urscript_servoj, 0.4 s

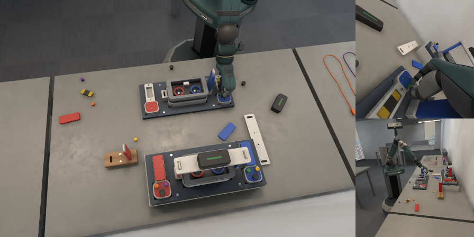R joints -55 24 118 -2 -14, 368 444 53, 15 -3 -99, 42 91 3, 0, tips 16 35 122, 16 58 123, 6 43 74. Torso joints 487. Base. Camera 806 658 826, -27 -28 -92, -77 64 3
servoj([-0.9524, 0.4207, 2.0640, -0.0369, -0.2378])
rq_move(255)
set_thumb([0.016, 0.035, 0.122])
set_index([0.016, 0.058, 0.123])
set_middle([0.006, 0.043, 0.074])
set_torso([0.487])
set_base([0.000, 0.000, 0.0000])

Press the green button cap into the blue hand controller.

servoj([-0.9526, 0.4292, 2.0629, -0.0437, -0.2372])
rq_move(218)
set_thumb([0.015, 0.026, 0.124])
set_index([0.015, 0.065, 0.125])
set_base([0.000, 0.000, -0.0001])
